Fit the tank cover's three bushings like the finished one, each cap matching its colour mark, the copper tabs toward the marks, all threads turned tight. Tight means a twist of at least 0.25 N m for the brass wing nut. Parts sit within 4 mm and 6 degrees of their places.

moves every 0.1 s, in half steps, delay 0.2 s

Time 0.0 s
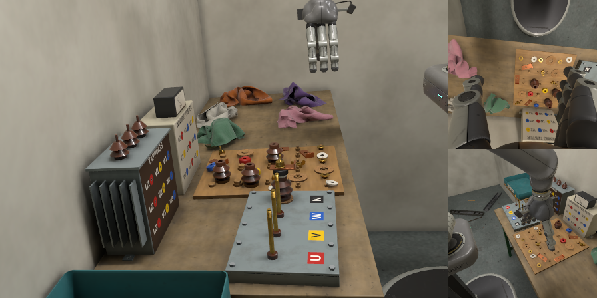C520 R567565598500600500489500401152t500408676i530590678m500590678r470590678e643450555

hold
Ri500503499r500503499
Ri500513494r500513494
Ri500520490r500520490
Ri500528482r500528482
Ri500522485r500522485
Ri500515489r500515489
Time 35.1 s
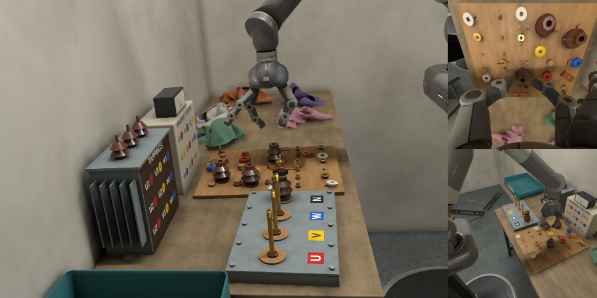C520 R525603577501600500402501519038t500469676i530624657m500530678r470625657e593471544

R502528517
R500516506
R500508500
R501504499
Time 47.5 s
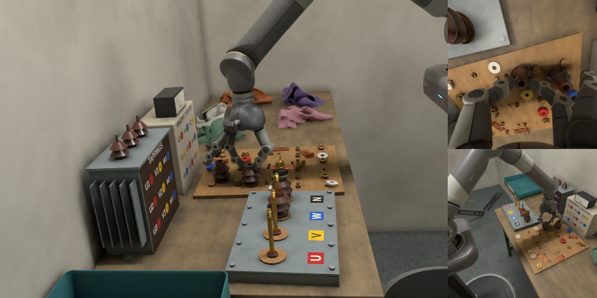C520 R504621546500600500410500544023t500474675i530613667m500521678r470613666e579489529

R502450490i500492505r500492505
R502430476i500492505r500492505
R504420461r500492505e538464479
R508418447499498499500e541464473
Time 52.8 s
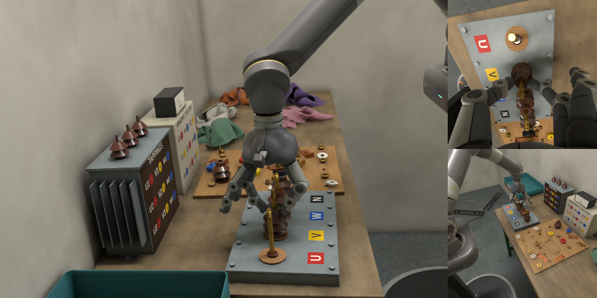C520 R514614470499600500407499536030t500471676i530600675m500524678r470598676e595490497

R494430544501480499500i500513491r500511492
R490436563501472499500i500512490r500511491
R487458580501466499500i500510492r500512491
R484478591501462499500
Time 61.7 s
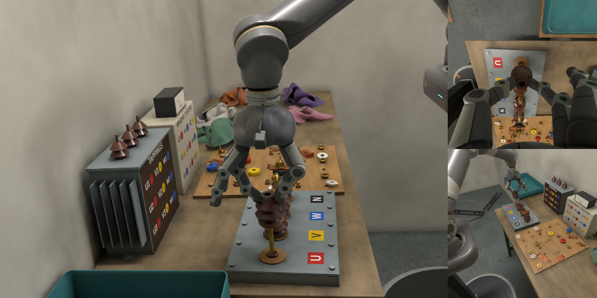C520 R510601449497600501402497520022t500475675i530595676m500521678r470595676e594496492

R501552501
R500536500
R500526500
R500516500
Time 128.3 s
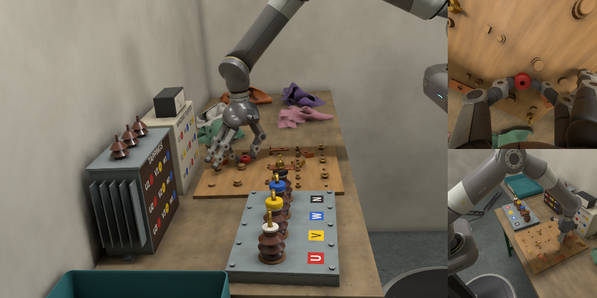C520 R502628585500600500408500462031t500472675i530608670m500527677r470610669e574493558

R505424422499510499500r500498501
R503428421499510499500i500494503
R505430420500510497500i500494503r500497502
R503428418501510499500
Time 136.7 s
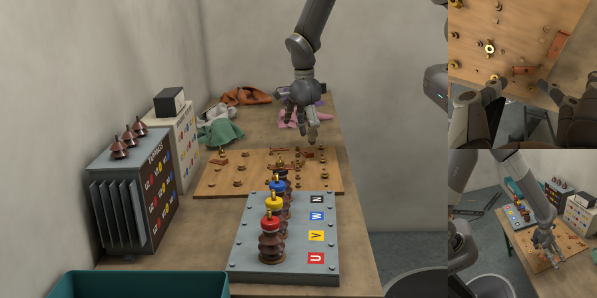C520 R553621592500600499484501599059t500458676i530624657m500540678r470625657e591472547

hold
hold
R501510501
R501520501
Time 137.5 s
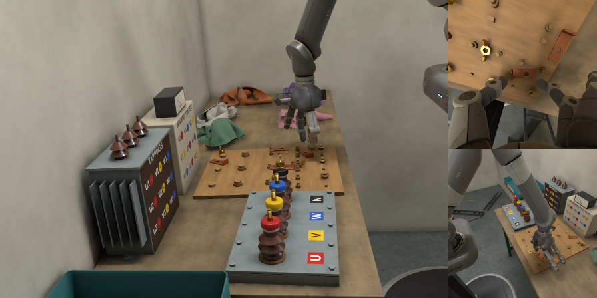C520 R552628592500600500484500599059t500458676i530624657m500540678r470625657e587476549

R500518500
R500512500t500504500m500496500
R500506500t500505500m500495500
R500502500m500495500
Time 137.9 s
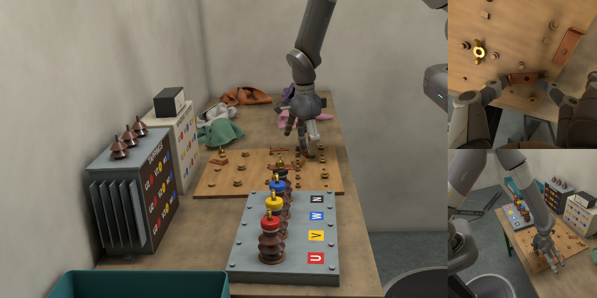C520 R552632592500600500484500599058t500458676i530624657m500540678r470625657e585479551

Rt500501500m500495500
Rt500499500m500495500
Rm500495500
Rt500504499m500495499
Rt500511498i500495504m500486496r500496504
Rt500518496i500493506m500476493r500493506
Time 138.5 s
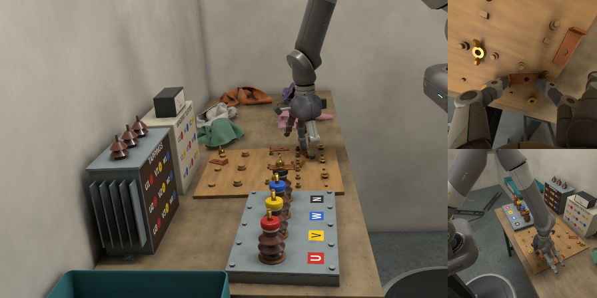C520 R552632592500600500485500599053t500459676i530624657m500535678r470625657e585479551

Rt500519496i500492506m500473492r500493506
Ri500492506r500492506
R500500500i500492506m500472491r500492506
R500490500i500492505m500471491r500492506
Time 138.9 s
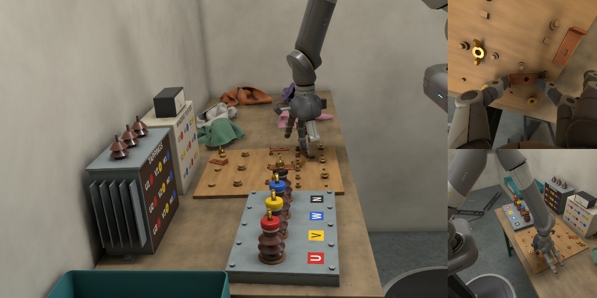C520 R552632592500600500484500599050t500462675i530617663m500536678r470618662e585479551

R499476499i500492505r500492505
R496450487500496500500i500492505r500492505
R493428474500492500500i500492505r500493504
R487416460500486500500i500492505m500470490r500493504
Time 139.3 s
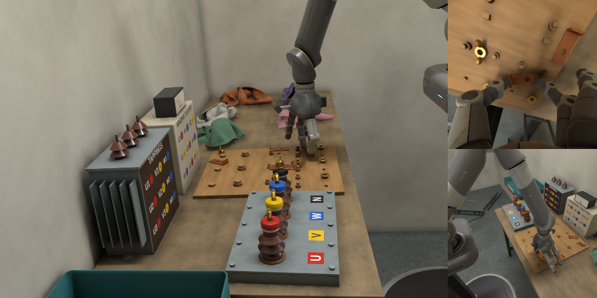C520 R552628591500600500484500599050t500463675i530607669m500536679r470608670e588475548

R484416444499482499500i500492504r500494503
R479422433499478499500
R476426427500474500500r500496502
R475430423500474500500t500516496i500497501r500496502
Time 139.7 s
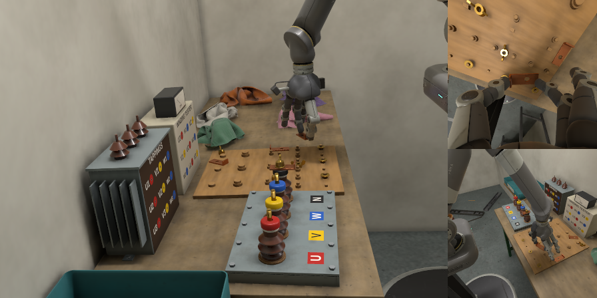C520 R549610581499600500473500596050t500463675i530598675m500536679r470601674e602465540

R475434420500474500500
R472446414499472499500
R471458410499470499500
R469478404500468500500r500498500
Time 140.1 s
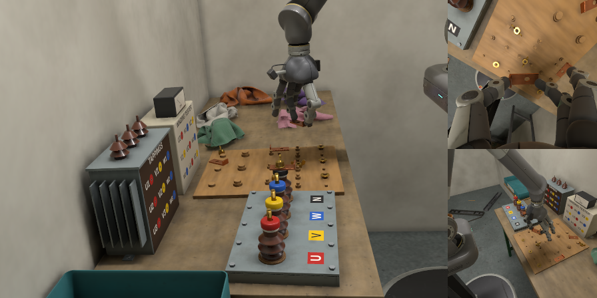C520 R544595563499600500454499589050t500463675i530595676m500536679r470597676e613459535

R467492402499466501500
R467498400499466501500
R469500401499466501500
R470500400500466500500e486516464
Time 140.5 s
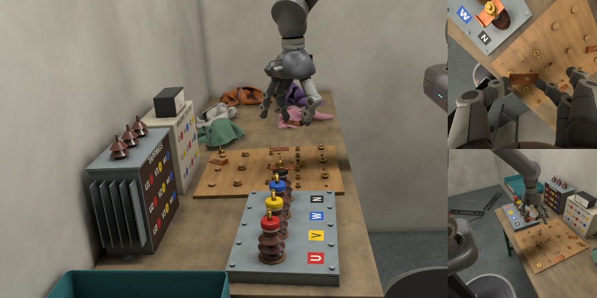C520 R537590541499600499433500574050t500463675i530594676m500536679r470594676e614460529

R469500401499468501500e485518463
R467500400499468501500
R469500401499466501500
R470500403500466503500
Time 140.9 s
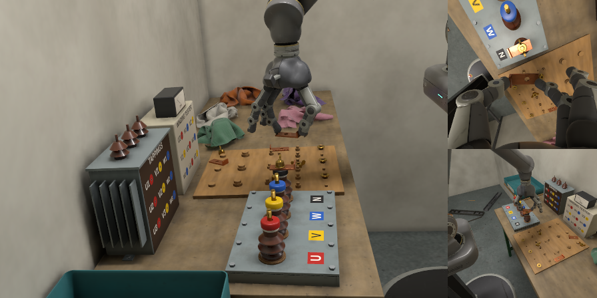C520 R530591519498600499416499554050t500463675i530594676m500536679r470594676e610464521

R473504408500470503500
R476510424499476501500
R480516443499482501500
R487522466499488501500
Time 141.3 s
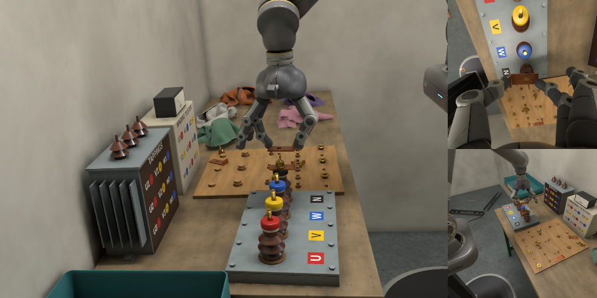C520 R523591498498600499405498532050t500463675i530594676m500536679r470595676e606469514

R495524483499494501500
R499516496499498501500
R500508500
hold
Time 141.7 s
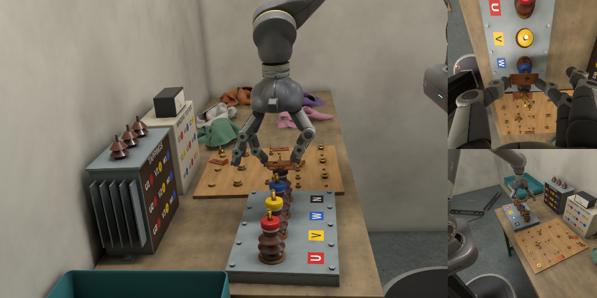C520 R521596491498600499403498524050t500463675i530594676m500536679r470595676e603473512

R501500501
hold
hold
R501502501501500501500
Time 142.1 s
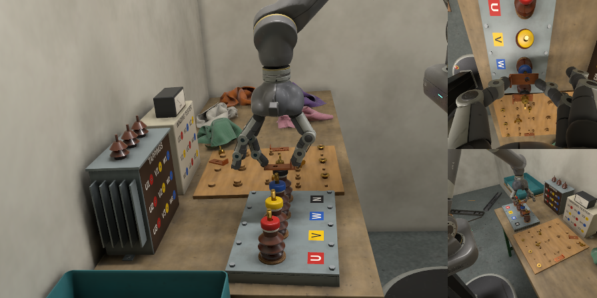C520 R521597491497600498403498524050t500463675i530594676m500536679r470595676e603473512

R503506500
R501510499
R500516500
R501522501
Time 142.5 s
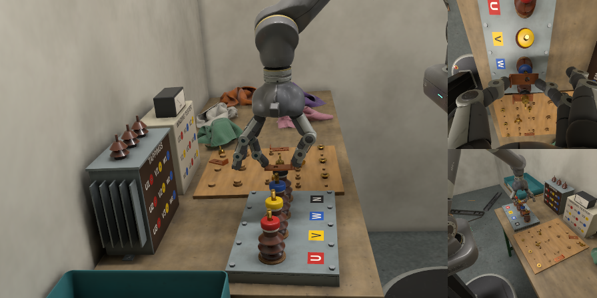C520 R522598491497600499403497524050t500463675i530594676m500536679r470595676e603473511

R501526501
R500526500
R500524500
R500518500500500503500
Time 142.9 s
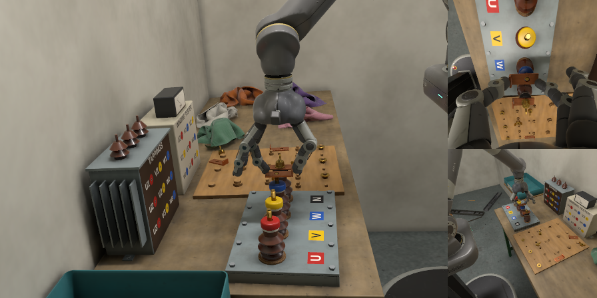C520 R522603491497600499403497524050t500463675i530594676m500536679r470595676e600475510

R500510500
hold
R500500500
hold
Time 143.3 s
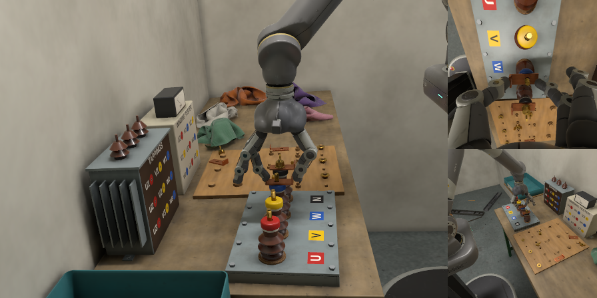C520 R521606491496600499403496524050t500463675i530594676m500536679r470595676e600476509

hold
Rt500508499m500484496
Rt500499500m500500499
R501498501t500498500m500502500
R501494501t500497500m500503500
R500486508500504500500t500496500m500504500
R502472517499512499500i500502499m500504500r500502499
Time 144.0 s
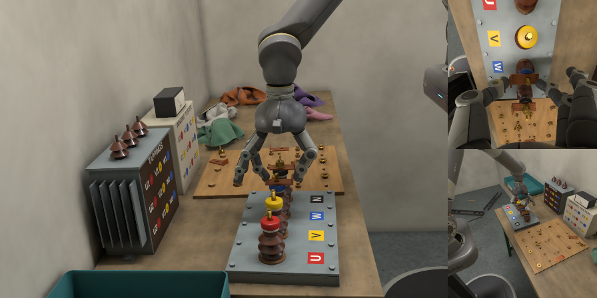C520 R522606491496600499403496524053t500461676i530594676m500538678r470595676e600476510

R503452533499524499500i500514493m500502500r500514493
R504436548499536499500t500498500i500520489r500520489
R506444565499548499500i500520488
R507464578499556499500i500516489r500515490
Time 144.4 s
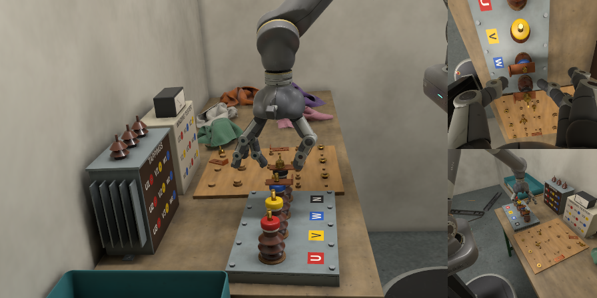C520 R522596498496600499409497541059t500458675i530606671m500541678r470606670e605470513

R507482584500560497500i500512491r500512491
R506494587500564497500r500509493e505494506
R508500588499564499500i500504496e503498506
R508500588499564499500r500502498
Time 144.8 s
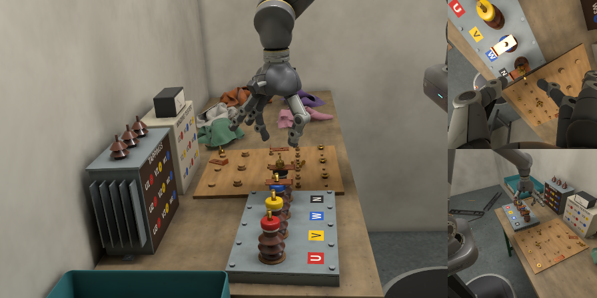C520 R524591516497600499438498578060t500458675i530623659m500541678r470622659e608467517

R508500588499564499500i500502498r500501499
R506500587499562499500i500504496r500501499
R508500585499562499500
R508500588500564497500
